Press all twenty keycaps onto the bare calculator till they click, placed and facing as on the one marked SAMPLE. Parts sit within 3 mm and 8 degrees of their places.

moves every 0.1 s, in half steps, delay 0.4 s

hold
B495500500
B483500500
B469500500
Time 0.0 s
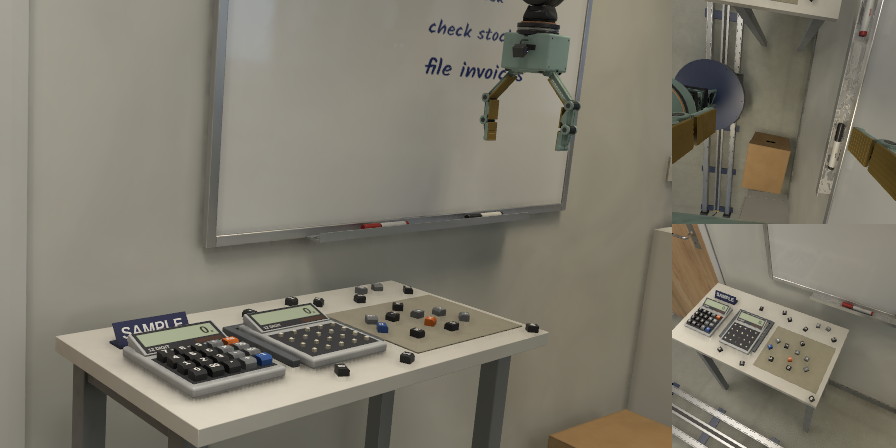C511 R609537713500600500432500573176e673364667

B462500500
B467500500
B482500500
hold
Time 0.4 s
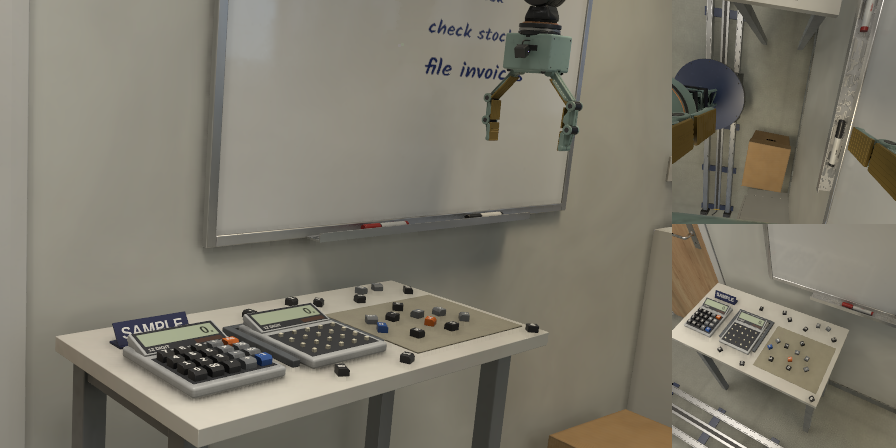C511 R613537717501600500432500574176e677364671

hold
hold
hold
hold
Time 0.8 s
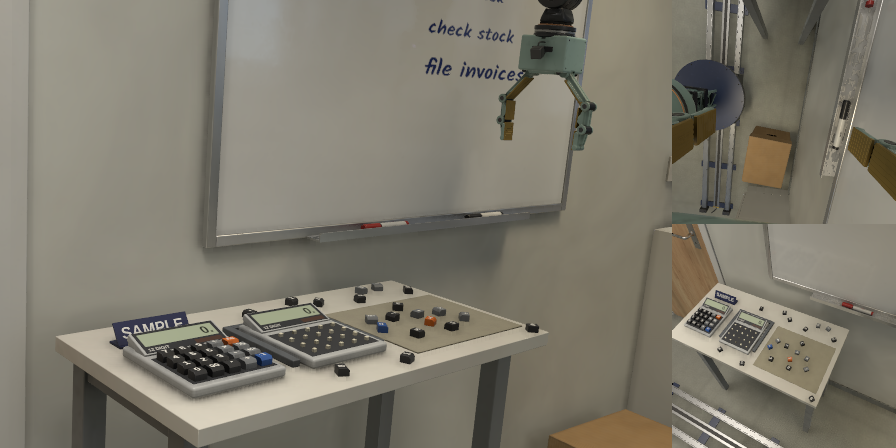C511 R620536723499600500432500574176e684364678

hold
R484506475500486500460
R468514448500472500460
R453528421500458500460
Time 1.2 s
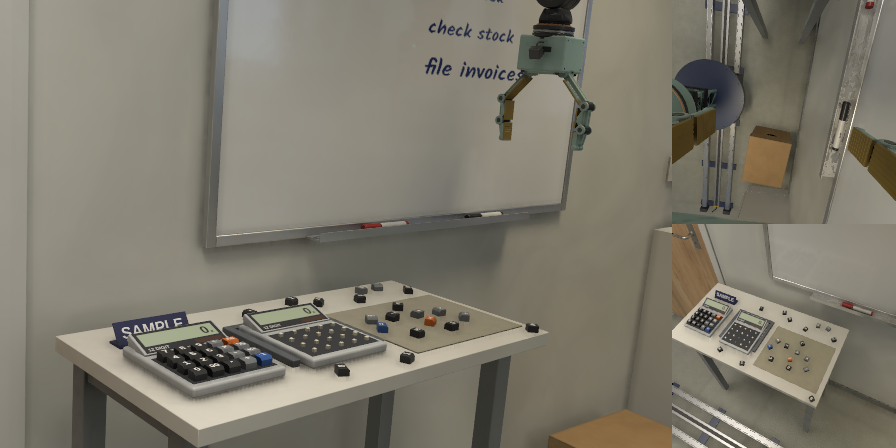C511 R619537723500600500432500573176e684364677

R447540410500452500460
R441548405498448502460
R440550402498446502460
R440550402496446501460
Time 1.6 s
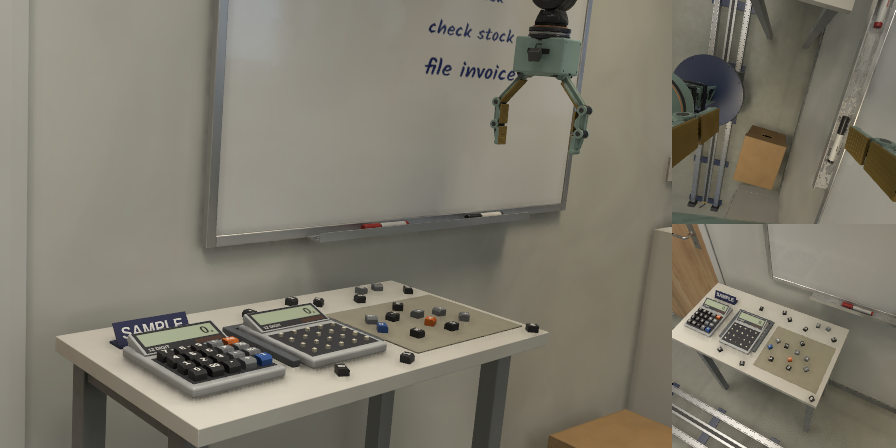C511 R614539713501600501420500561156e679364675

R440550402495448503460
R440554402495448503460
R442554403495448503460
R440554402495446503467
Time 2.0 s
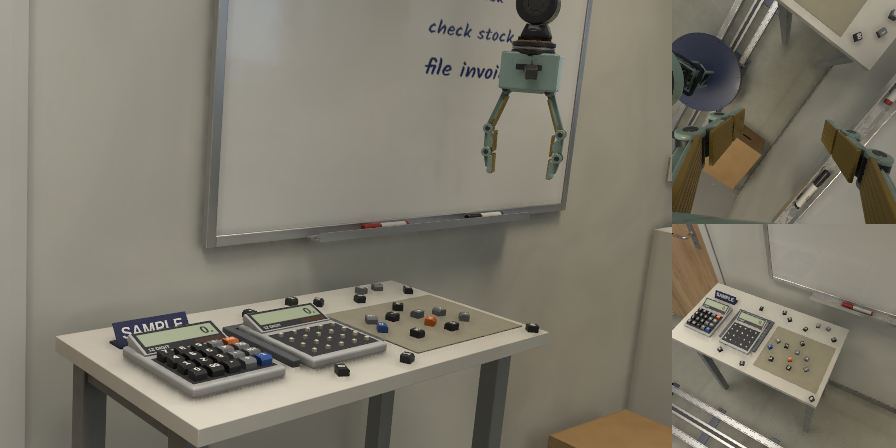C511 R602549694502600502404501527099e665369669

R440556402495446503500
R442556403493448503500
R440558402493448503500
R442558403495448503500
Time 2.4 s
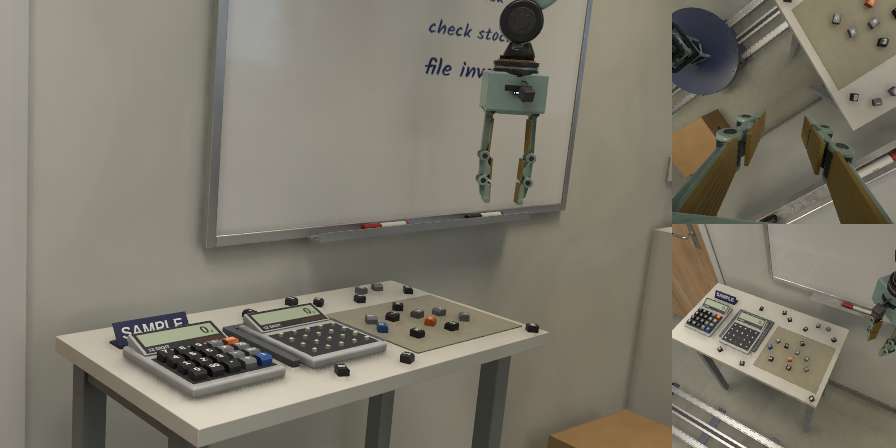C511 R589561674501600502401502489041e649375661

R440558402495446503500
R440560402495446503500
R440560402495448503500
R442562403495448503500
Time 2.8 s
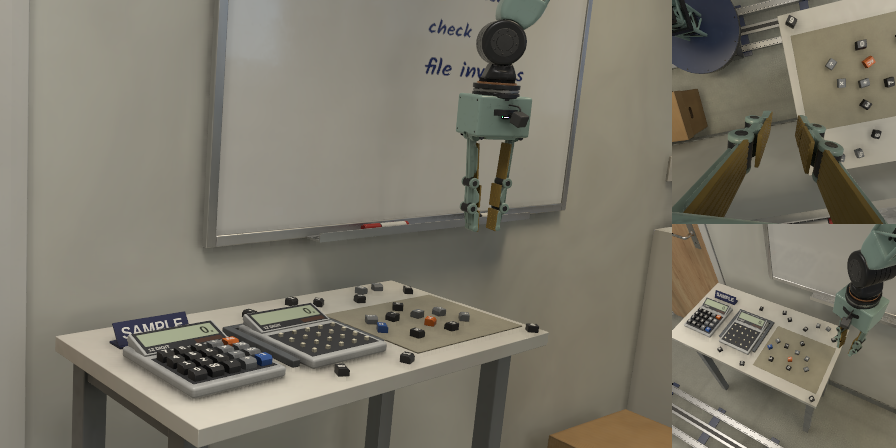C511 R577572653501600502412502453037e633384650

R441564405495448503500
R444562411495450503500
R451558420495456503500
R464548441495468503500
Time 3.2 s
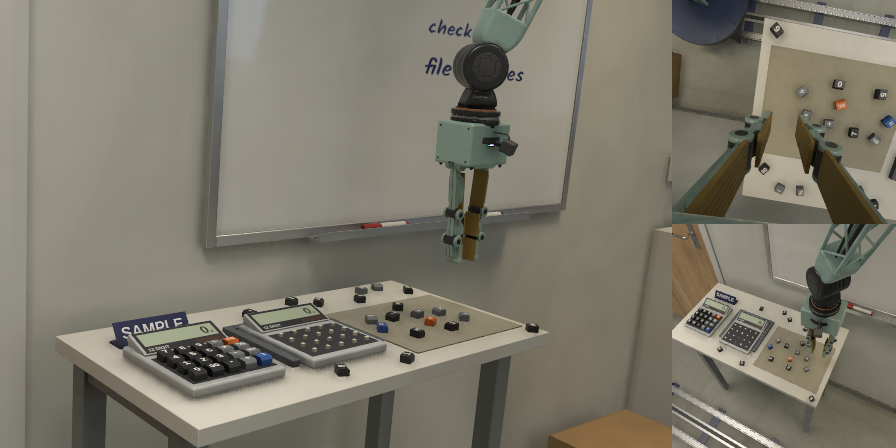C511 R565585633501600502436502424037e619396637

R474536461495480503500
R487518482495490503500
R495506495
hold
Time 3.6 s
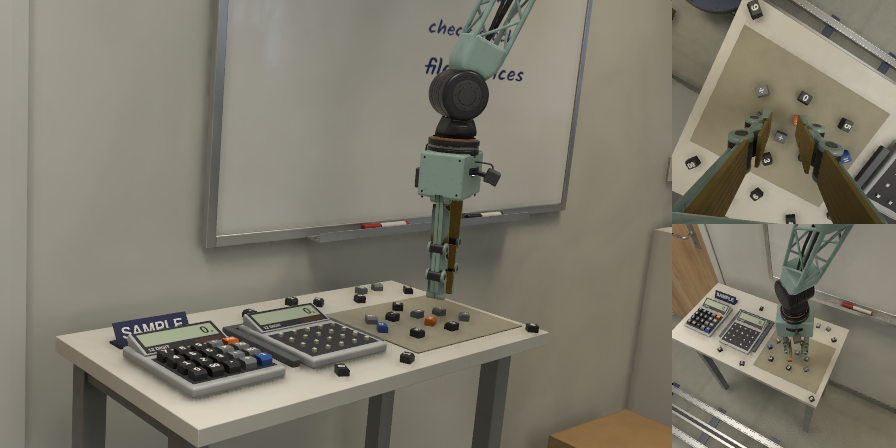C511 R555596617502600502462502408037e608407626

hold
R498514498500502502491
R498526498
R498532498500502502500
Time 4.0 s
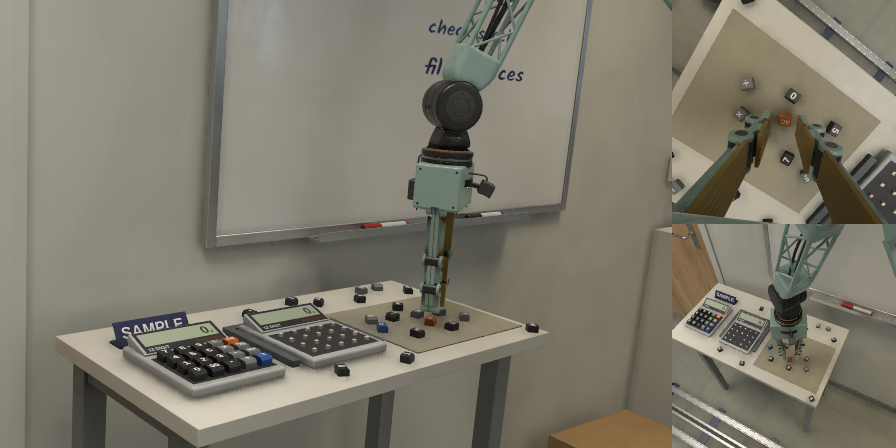C511 R554599615501600500466500406037e606409625

R498524500
R500512500
R500506500
hold
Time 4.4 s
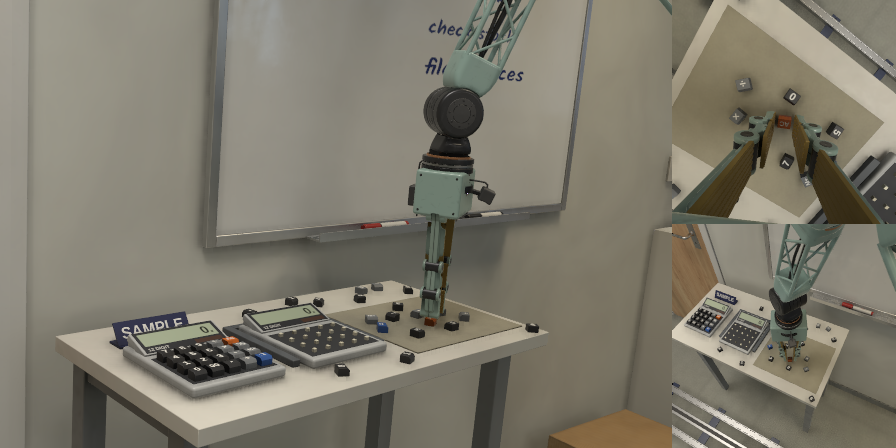C511 R554603615500600500465500406028e604412624

hold
R500500500500500500472
hold
hold
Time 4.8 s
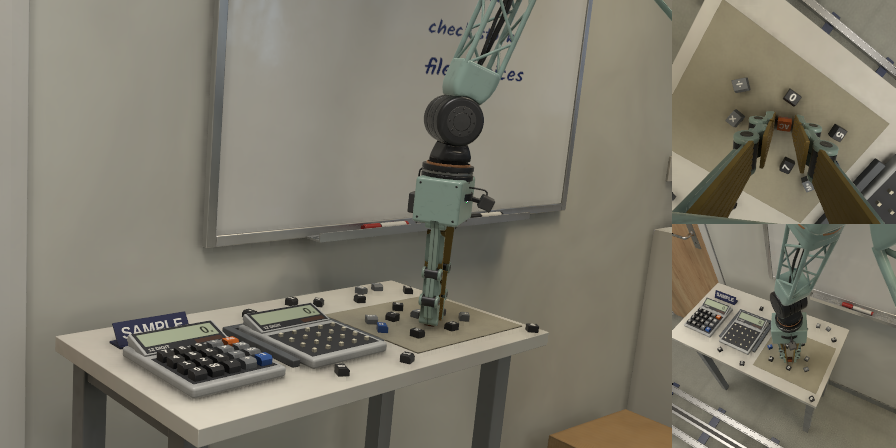C511 R553605615499600500465500406028e603413624

hold
hold
hold
R500496500
R500474500
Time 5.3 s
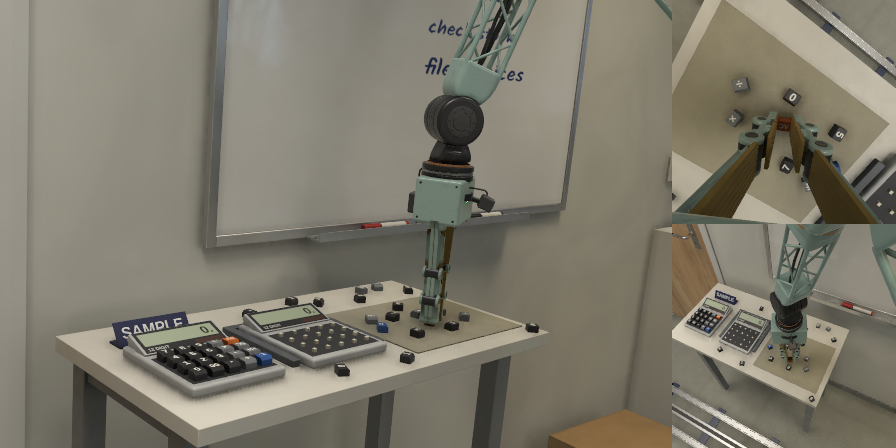C511 R553605614499600500465500406019e603413624

R494452497500502500500
R471446483500510498500
R441460467500518498500
R411476450500526498500
R395484439500530500500
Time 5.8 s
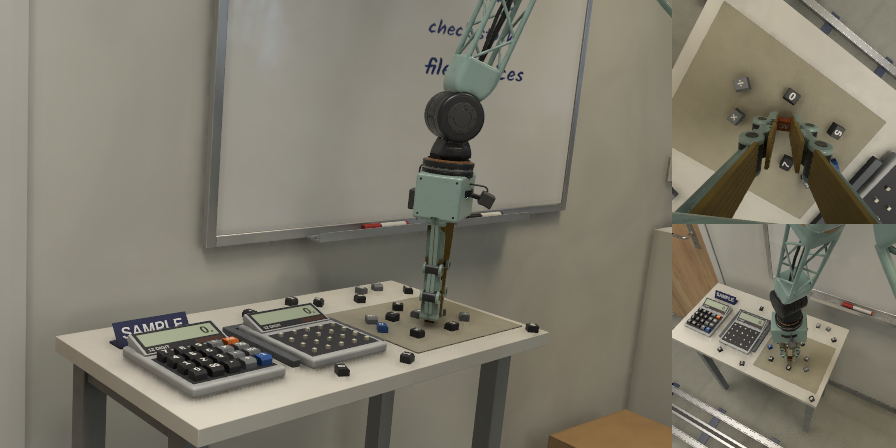C511 R553600614499600500464499407019e606410625

R385492435500534502500
R385498437499534504500
R393502441497532506500
R406508445497528506500
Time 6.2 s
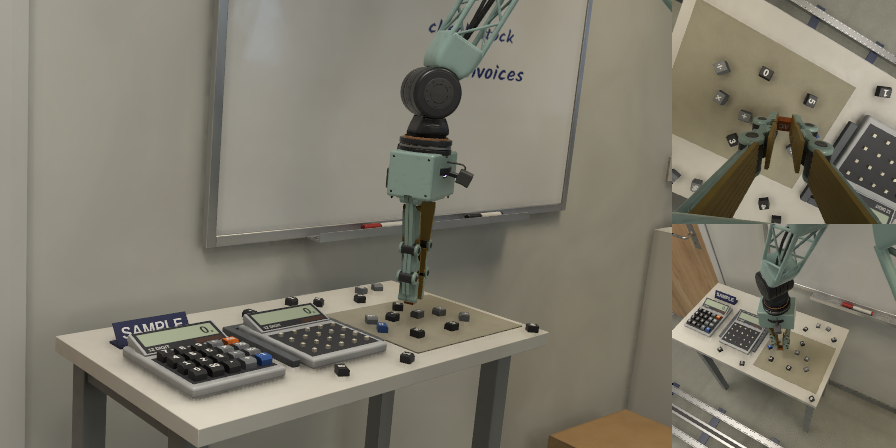C511 R537593605501600501449501414019e604413620

R432518462497520506500
R455526476499512506500
R478528488497506506500
R493522495
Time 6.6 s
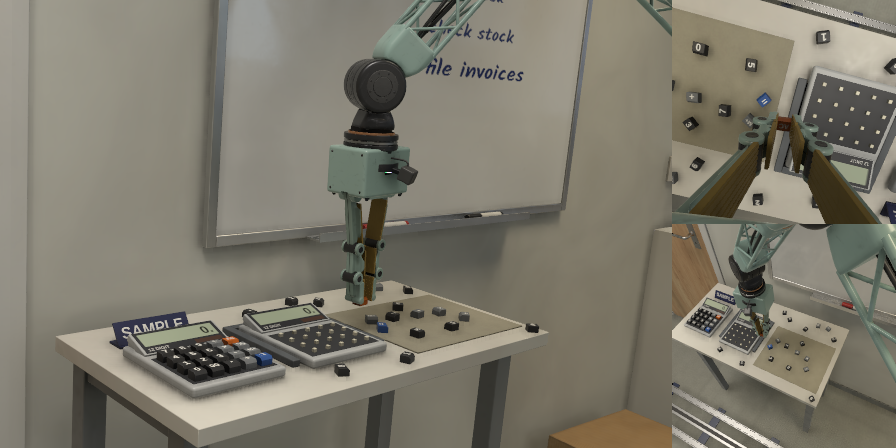C511 R515593593502600501431502428019e595426614

R500514500
hold
hold
hold
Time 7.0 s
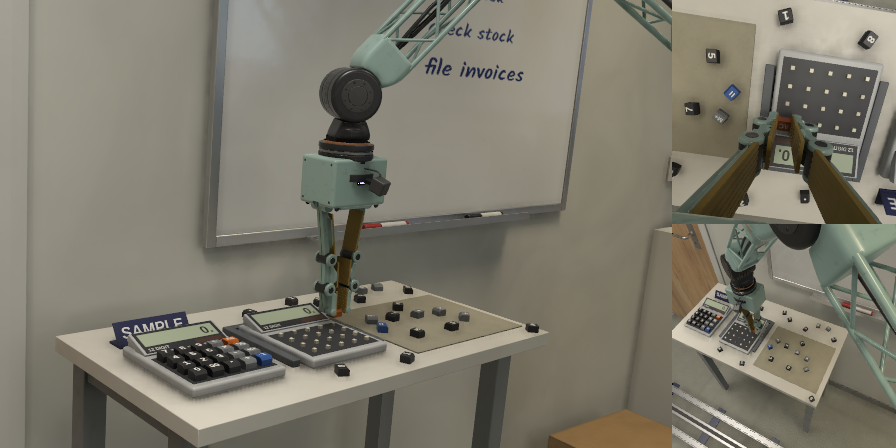C511 R509598590500600500427500432019e592432612

R498502500502502500500
R498506500
R498512498
R500516500
R500512500
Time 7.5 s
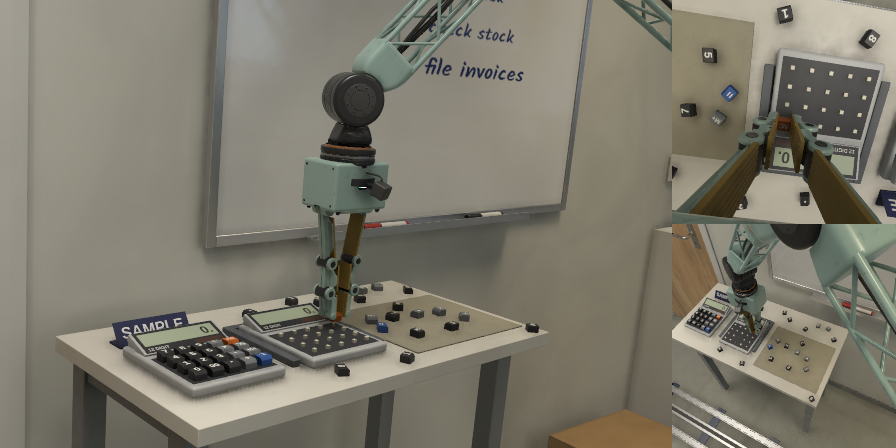C511 R509599590500600500427499432019e592432612

hold
R500504500
hold
hold
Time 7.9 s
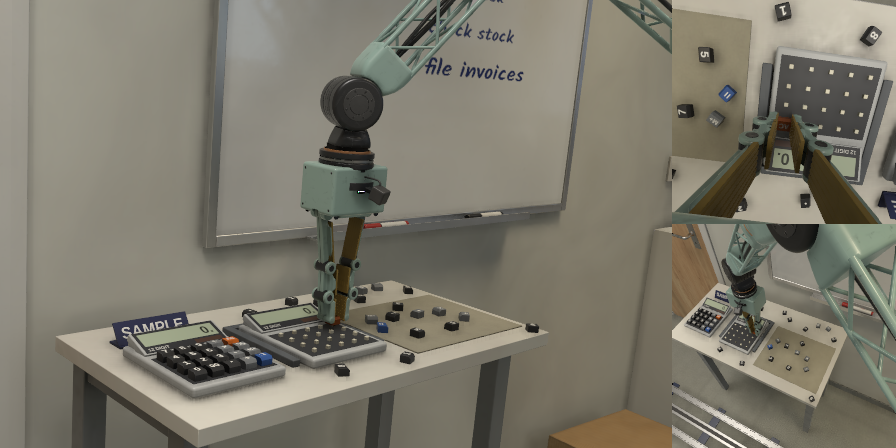C511 R509601590499600500426500433019e591434612

hold
R500504500500500500510
R500504500500500500509
hold
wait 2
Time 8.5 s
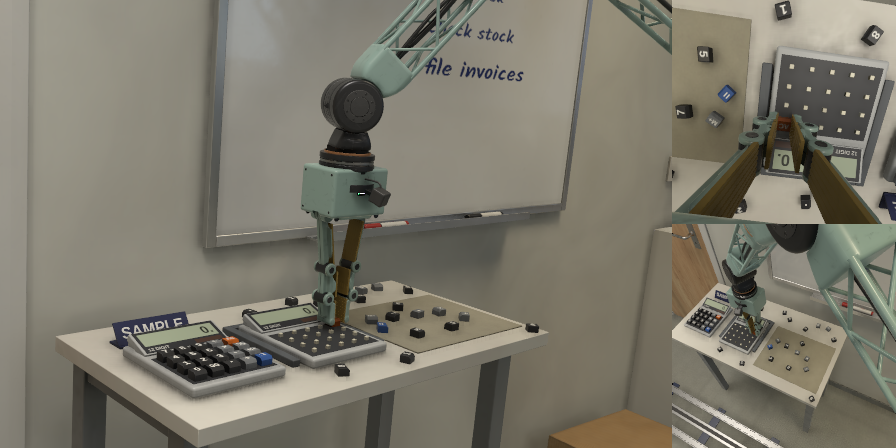C511 R509601590499600500426500433019e591434612

R500498500
R500482500
R500454500
R503442517500510500500
R510458546500526498500
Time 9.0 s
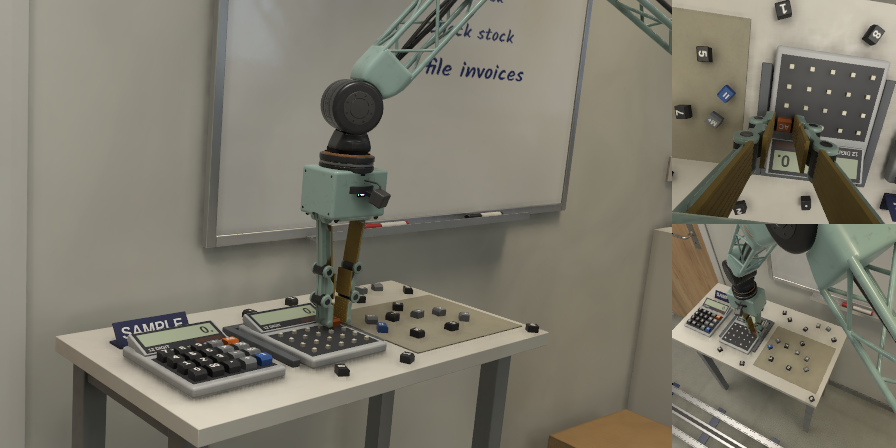C511 R509601590499600500426500433028e591434612

R516482582498544498500
R520494607498558500500
R524500618500564500500
R524508620500566498500
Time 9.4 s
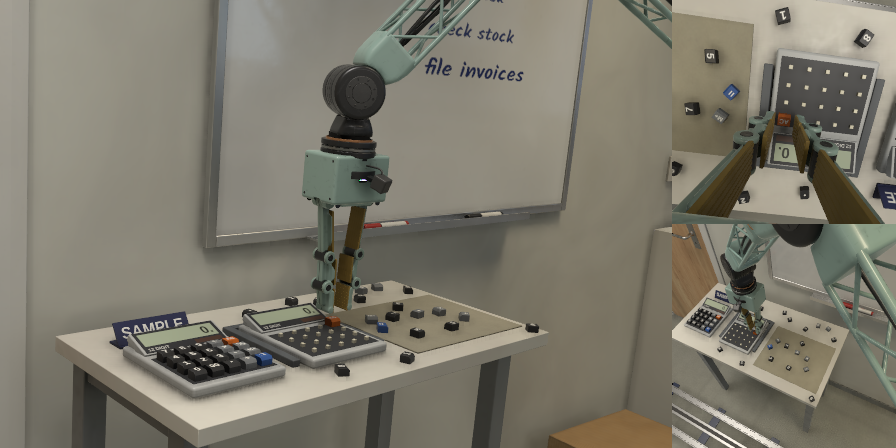C511 R509593592499600500423500436028e594427615

R522510621500566498500
R524512622502566498500
R524516622502568498500
R524520620503566496500
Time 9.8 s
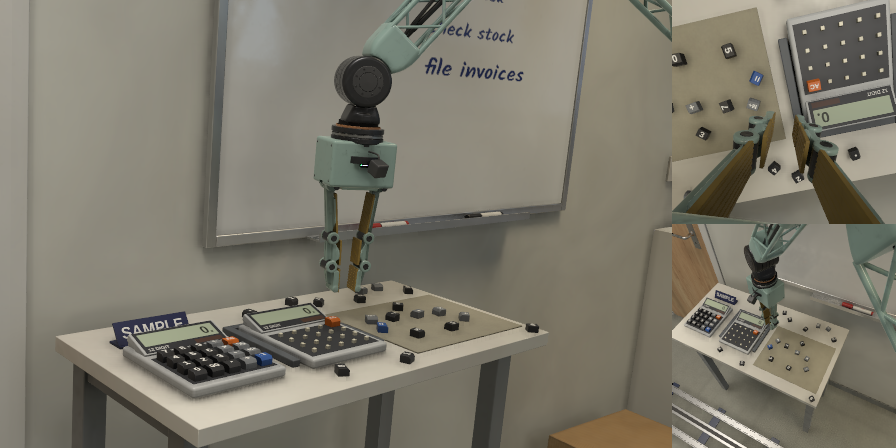C511 R514592614499600499404499473028e595422629

R524522618502564498500
R522522605502558498500
R518524584502546498500
R510524559504532499500
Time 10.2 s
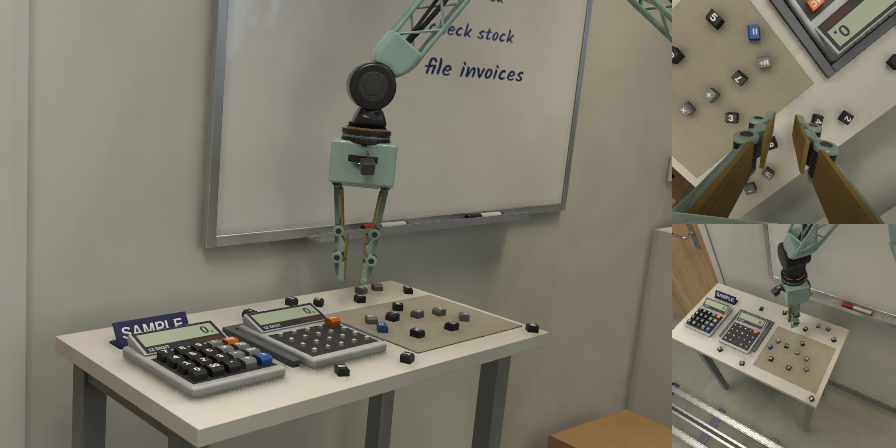C511 R519595639499600499402499521028e595420645

R507520532504518499500
R504508513
R499502504
R498500498502500500500
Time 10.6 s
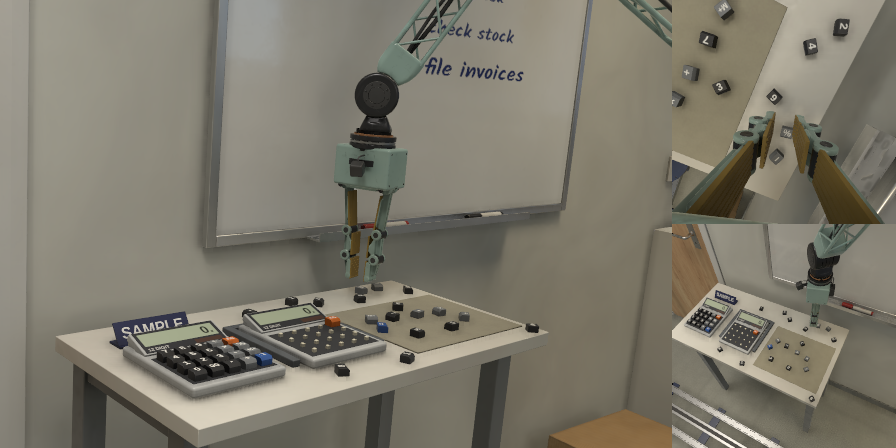C511 R523600659500600498417501556028e594422657

hold
hold
hold
R500516500
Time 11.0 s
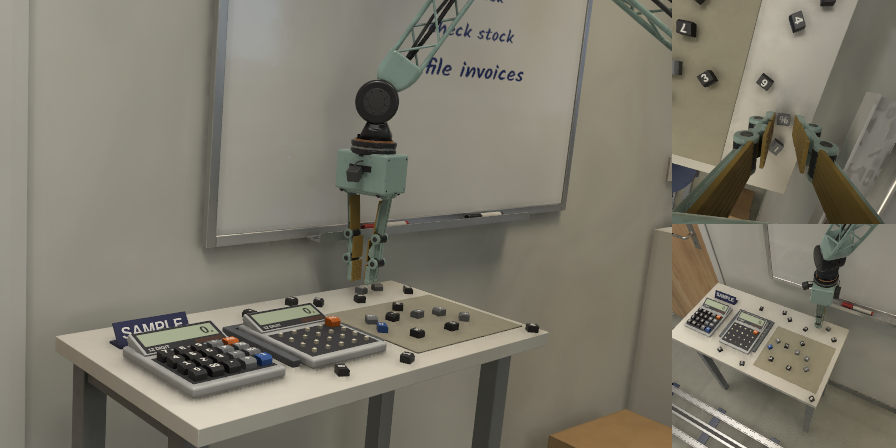C511 R524601662500600500420500561028e594422657

R500530500
R500526500
hold
R502498500
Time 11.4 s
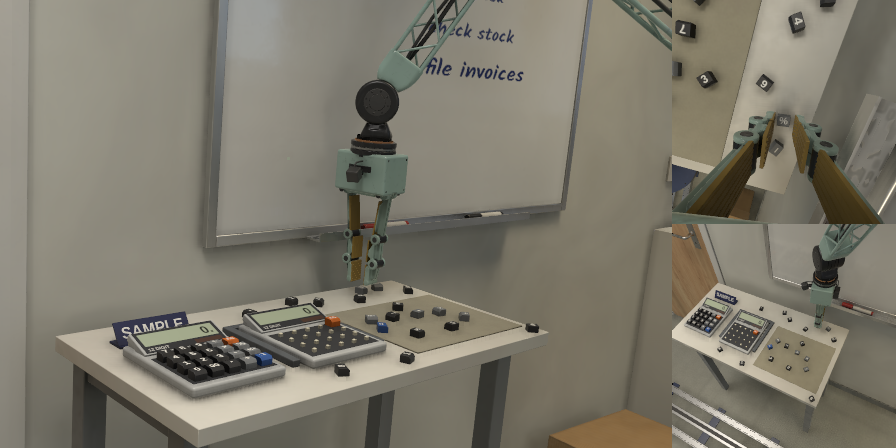C511 R523602662500600500421500561028e593423657

hold
hold
hold
R500500500500500500472
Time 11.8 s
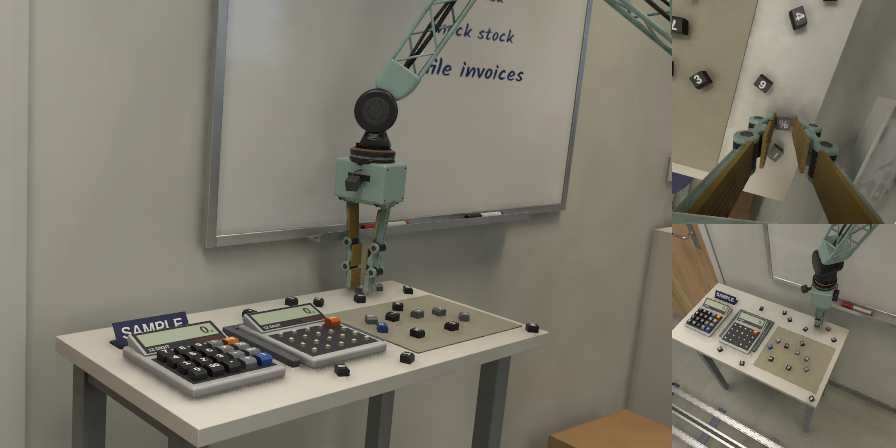C511 R523605662500600500421500561028e592425657

hold
hold
hold
hold
hold
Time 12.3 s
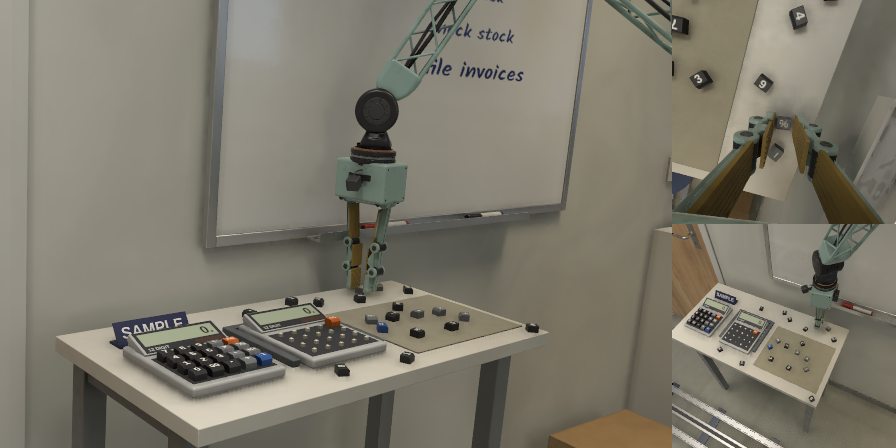C511 R524606662500600500421500561028e592425657

R500486500
R500458500
R497444481500512500500
R493452448500532498500
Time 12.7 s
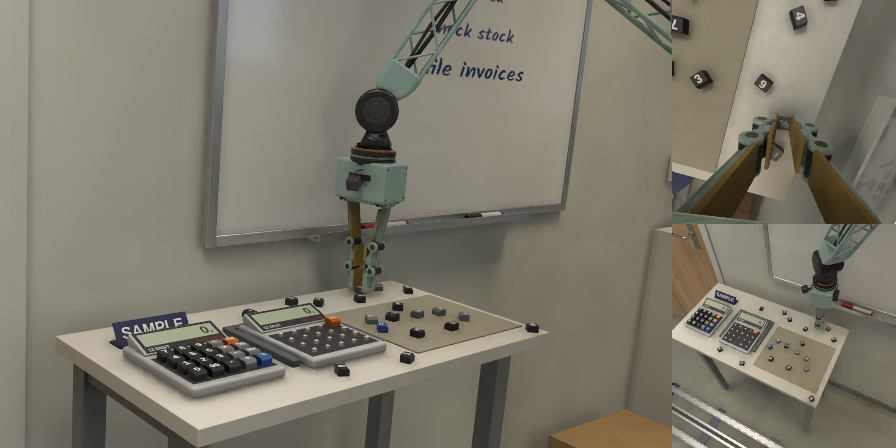C511 R524606662500600500421500561019e592425657

R490474417500552498500
R487482400500562498500
R486486394500568500500
R486492392498570500500
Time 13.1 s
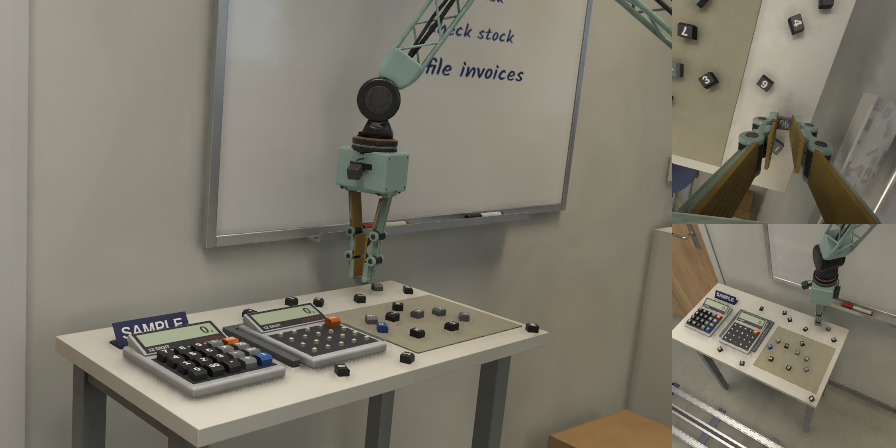C511 R523597659499600500425499566019e596419654

R488494392498570502500
R486494394498568502500
R486498392498570502500
R486502392496570501500
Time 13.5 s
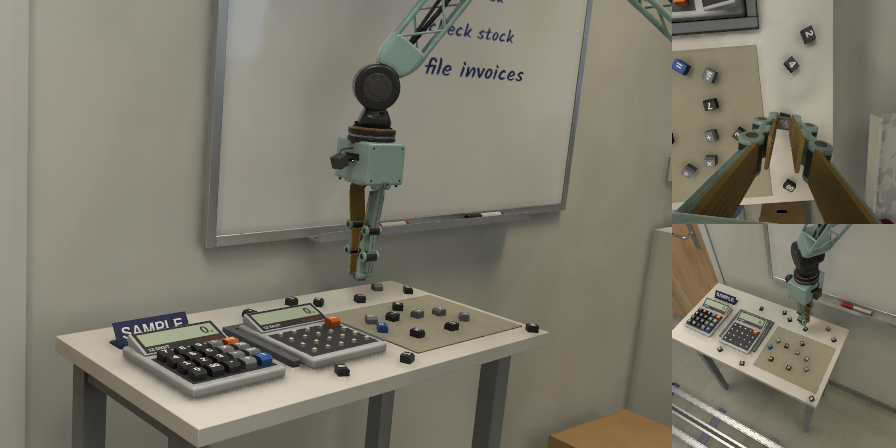C511 R521594639501600501461499592019e596419640

R486502392496570501500
R488504394498568502500
R488504394498568502500
R487504400498564502500
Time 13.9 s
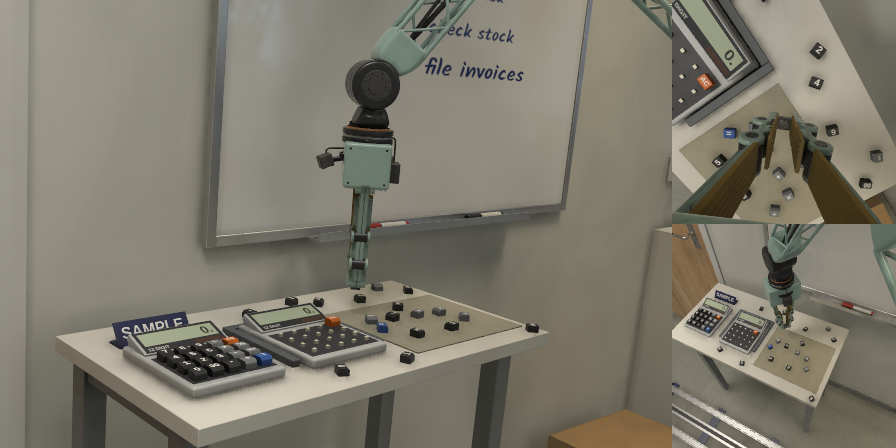C511 R518593617500600502511498599019e596422626

R491510421496552501500
R493524446496536501500
R496526475496518501500
R499522494
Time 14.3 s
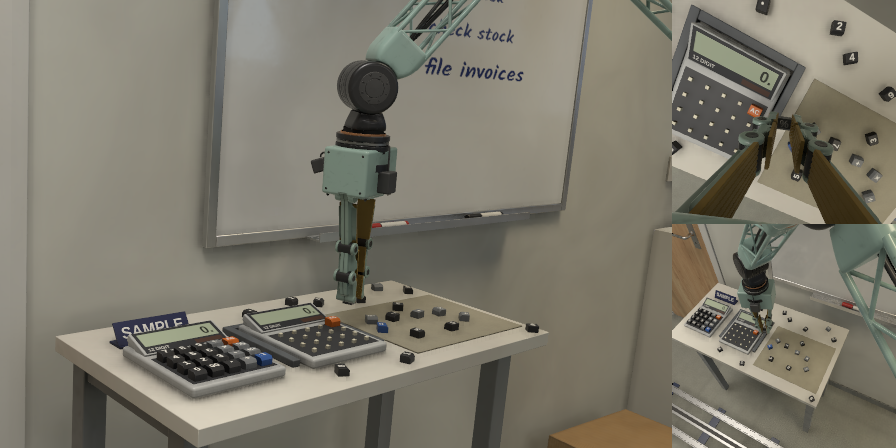C511 R515593594500600501557499582019e596426613

R500512502
hold
hold
hold
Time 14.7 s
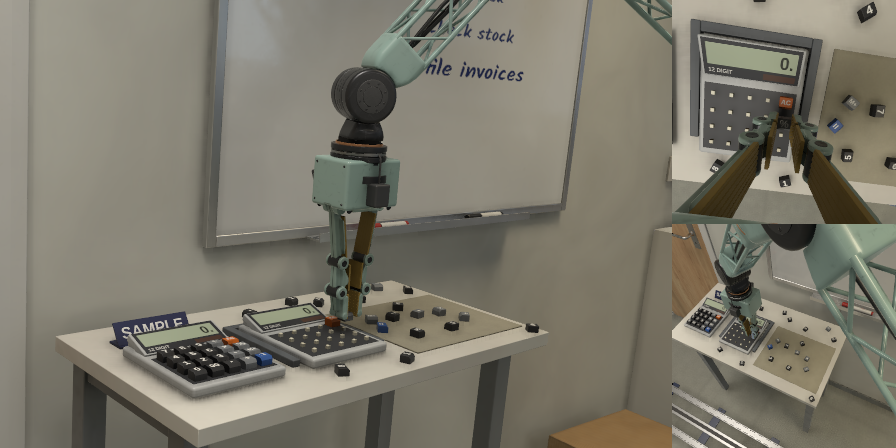C511 R514597585500600500574499567019e594430609

R500504500
R500506500502498500500
R500512502
R500514500
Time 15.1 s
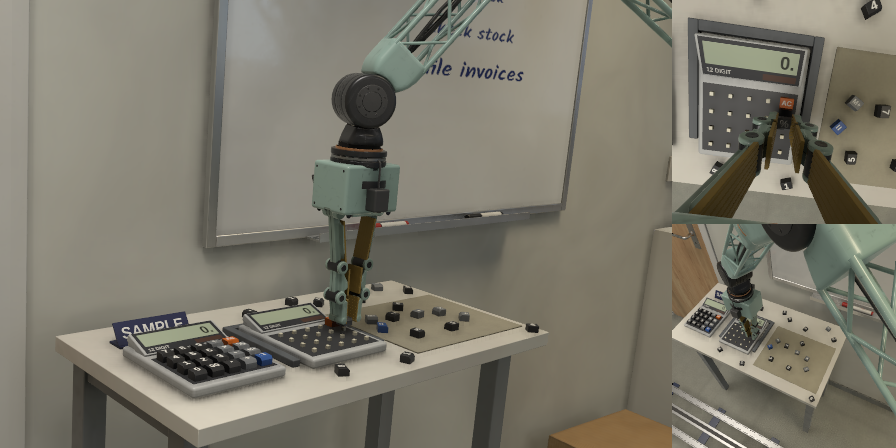C511 R514598585500600499574500567019e594430609

R500512500
hold
hold
hold
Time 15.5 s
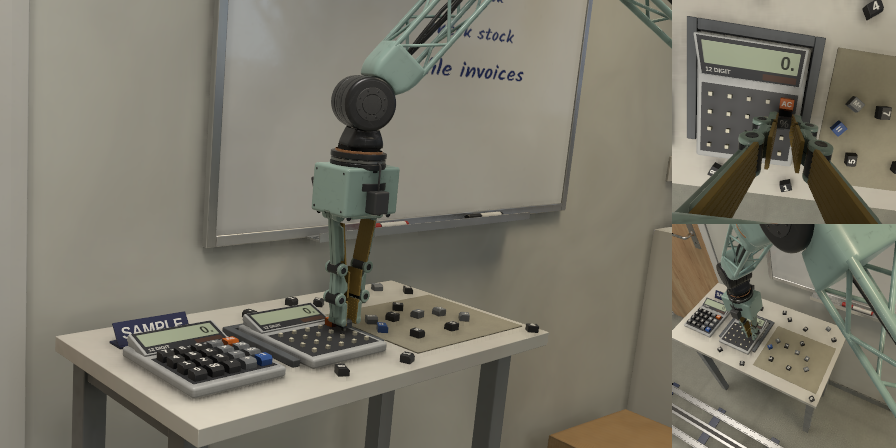C511 R514600585500600500573500568019e593432608

R500502500500500500510
R500502500500500500509
hold
R500500500
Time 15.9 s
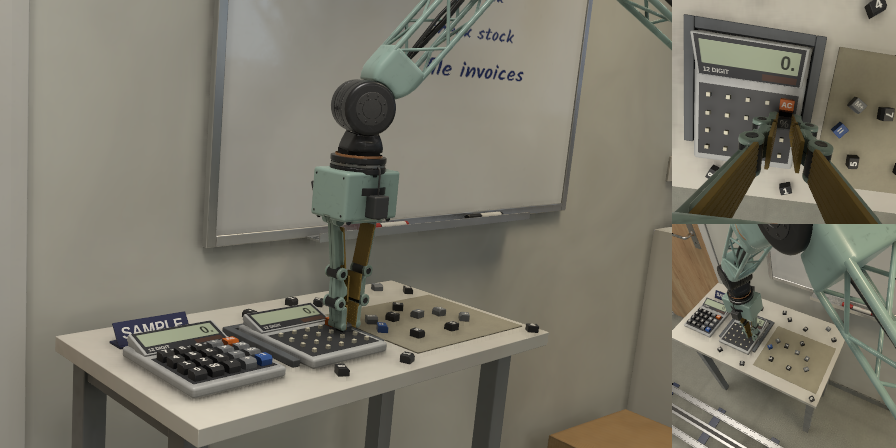C511 R514601585500600500573500568019e593432608

R500486500
R500462500
R509456518500512500500
R525472553500532500500
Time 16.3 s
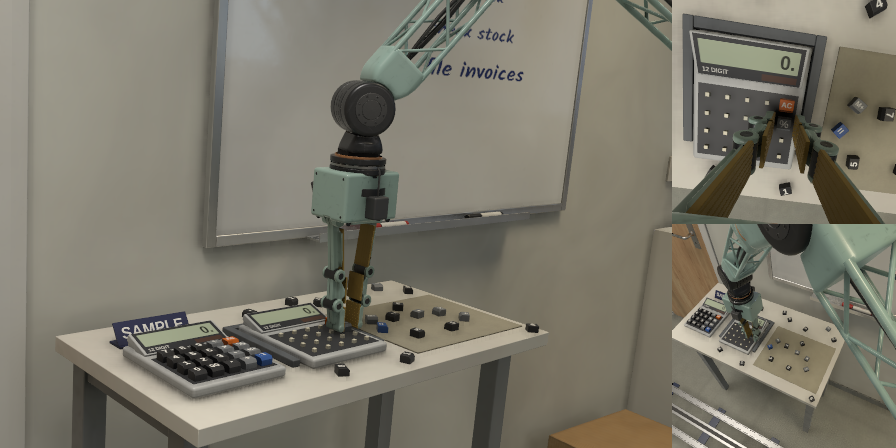C511 R514601585500600500573500568028e593432608

R542496586498550498500
R551502602498562498500
R549516594500560498500
R538538574502546498500
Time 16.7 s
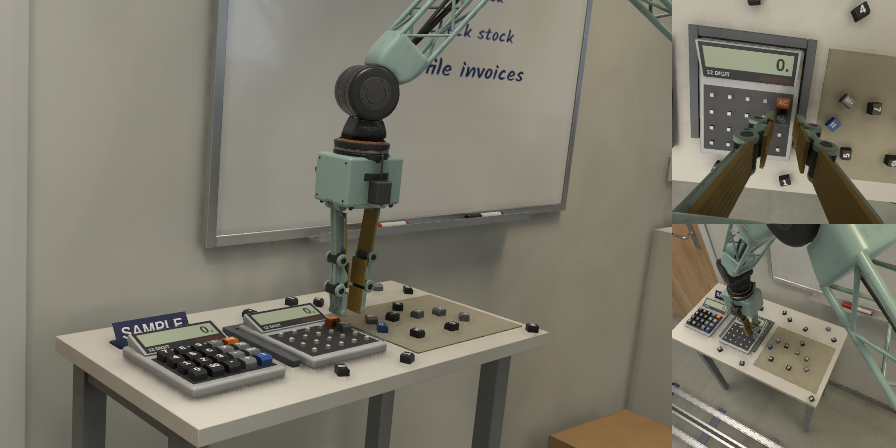C511 R516595589499600500580500560028e596426612

R523544545502528498500
R509526520
hold
hold
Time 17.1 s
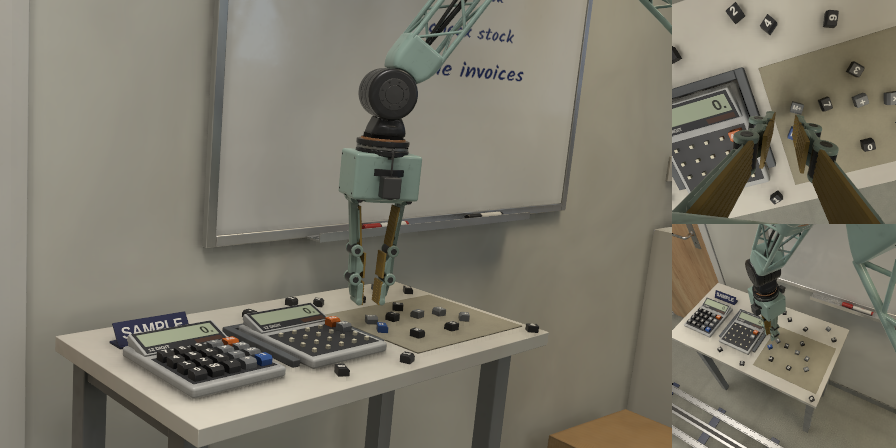C511 R525598608499600499597501525028e597421623

hold
hold
R500514498
R500526498
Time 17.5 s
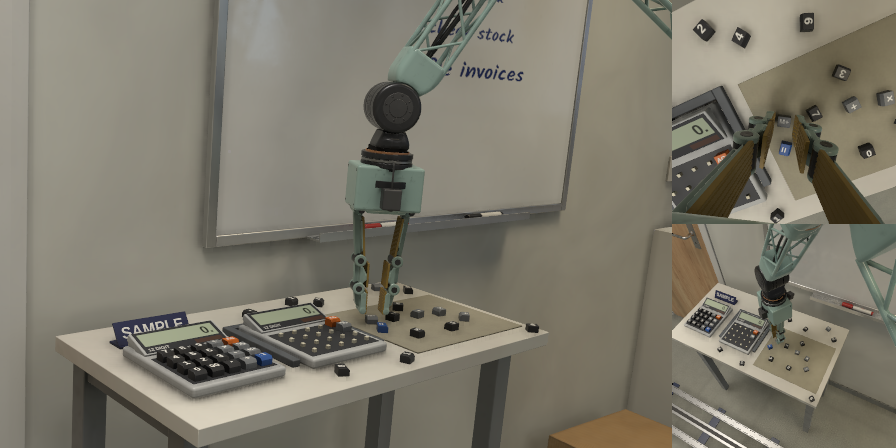C511 R526601610500600499598501520028e596422624

R500522500
R500506500
R500498500
hold
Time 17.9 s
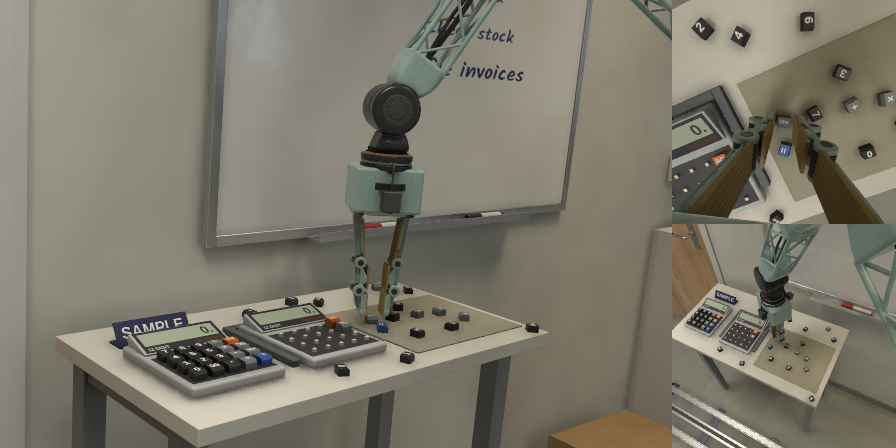C511 R527604610500600500598500520028e595424623

R500500500500500500472
hold
R500500500
hold
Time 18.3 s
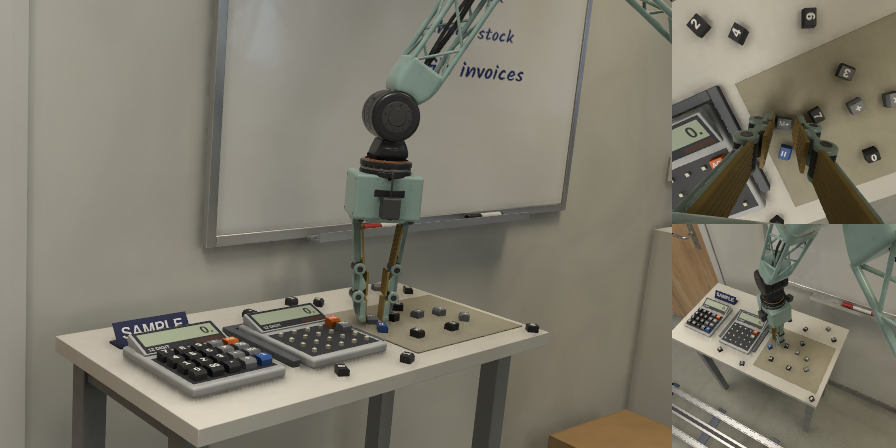C511 R526605610500600500598500520028e594425623

hold
hold
R500496500
R500476500
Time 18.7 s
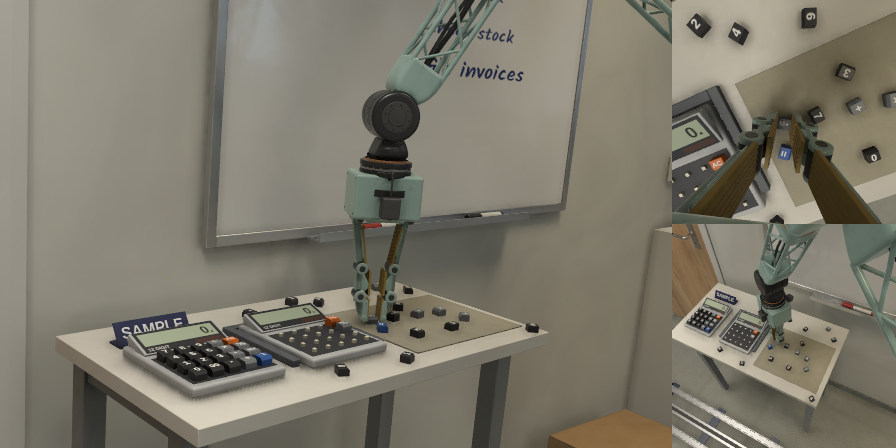C511 R526605610500600500598500520019e594424623

R499454494500496500500
R489448459500478498500
R478460417500458498500
R469482385502444498500
R469494377500438500500
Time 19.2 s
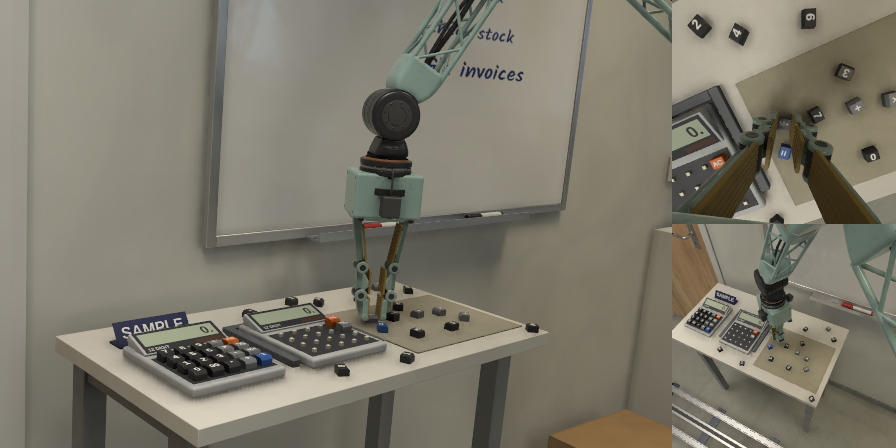C511 R526602610499600500598501520019e597421623

R471508396498448502500
R480516428498462502500
R490520462495480503500
R496520487
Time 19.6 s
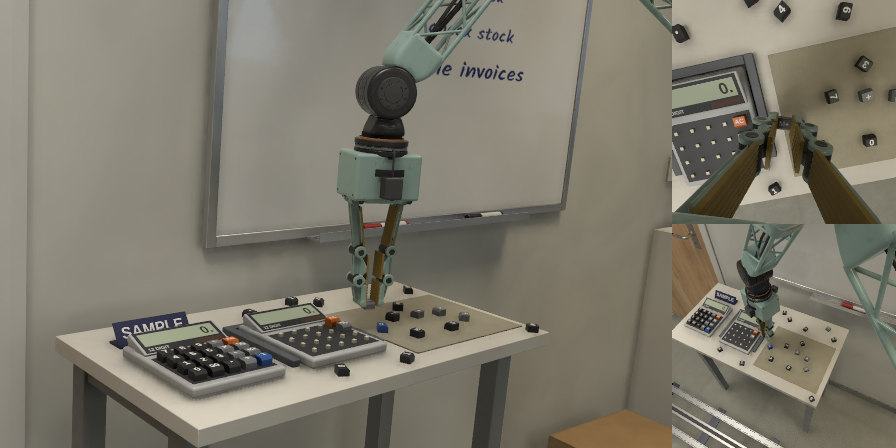C511 R522594593501600501587499549019e598424611

R500512500
R500506502498500500500
hold
hold
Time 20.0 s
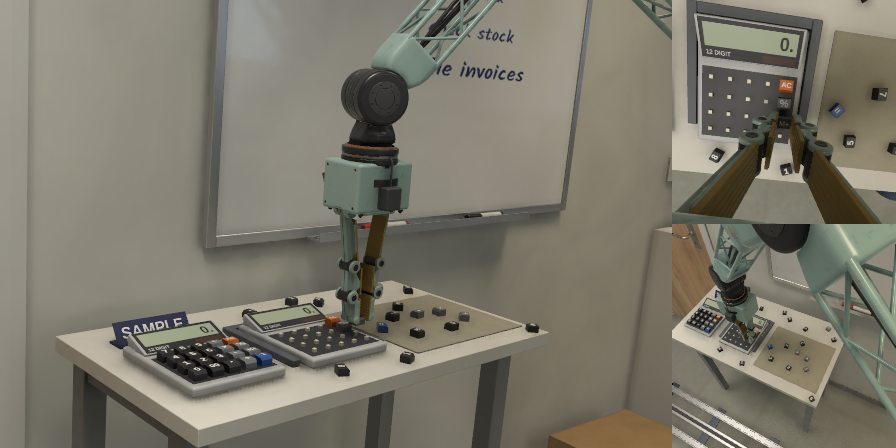C511 R518598580500600501574499568019e596429605

R500502498
R500504498
R500512498
R500516500
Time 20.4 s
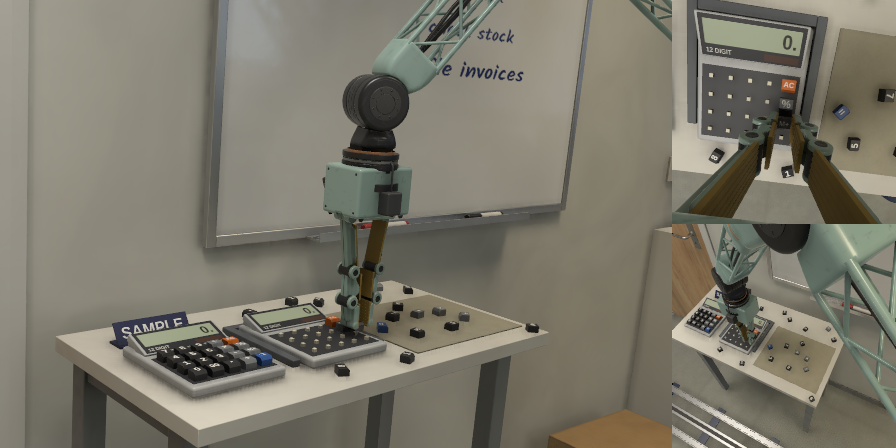C511 R518599580500600500574500568019e596429606

R500514500
hold
R500504500
hold
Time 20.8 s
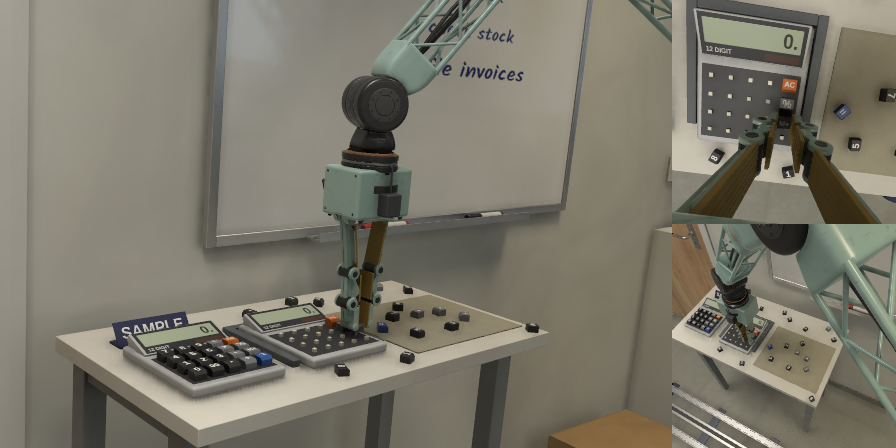C511 R518600580500600500574500568019e595430605

R500504500500500500510
R500504500500500500509
hold
hold
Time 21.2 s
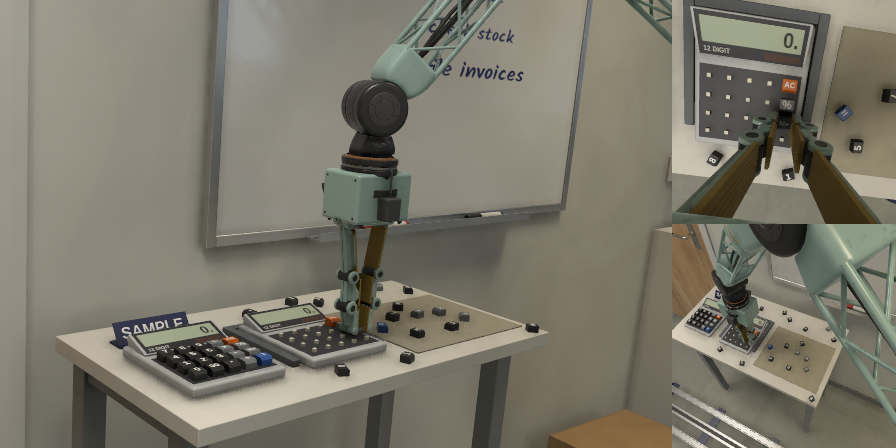C511 R518601580500600500574500568019e595430605

R500494500
R500474500
R503456505500496500500
R514462525500470500500
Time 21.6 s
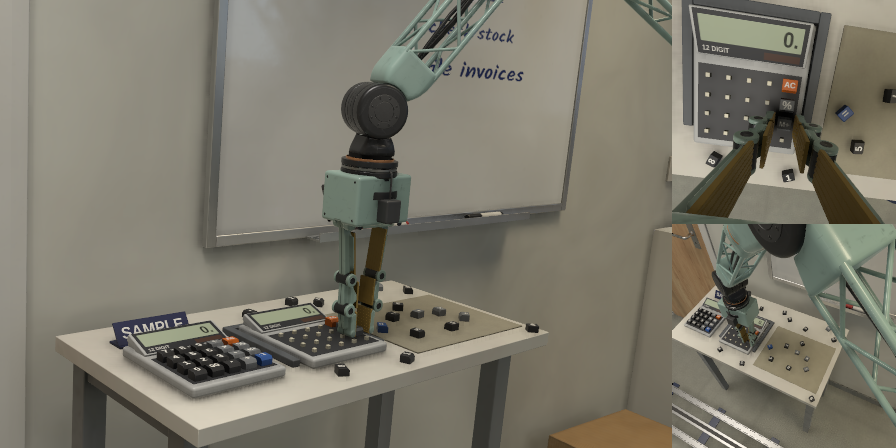C511 R518601580500600500574500568028e595431605

R527488545500440500500
R536504559500424500500
R540506562500420498500
R538508559500422498500
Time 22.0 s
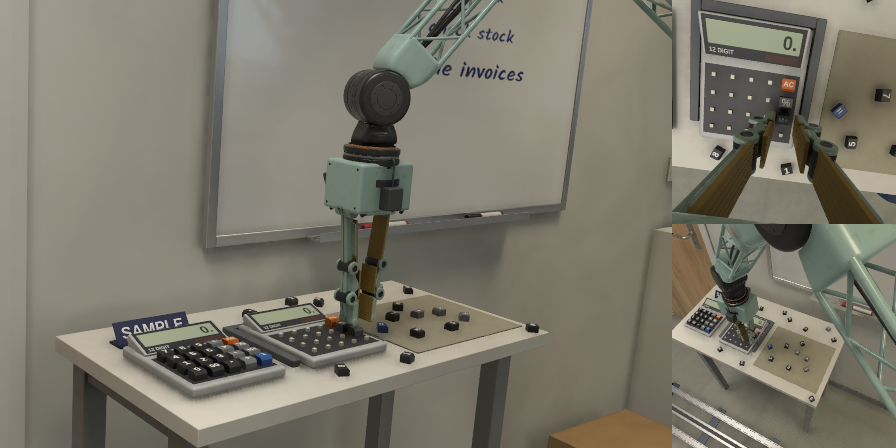C511 R519595582500600500568500573028e598426607

R531524554502432498500
R527538541502444498500
R516530525502466498500
hold
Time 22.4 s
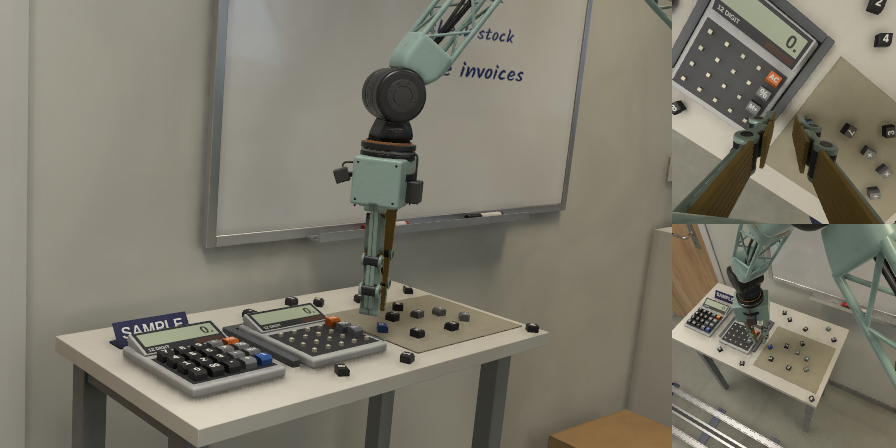C511 R527596594500600499518501598028e600420614

hold
hold
hold
hold
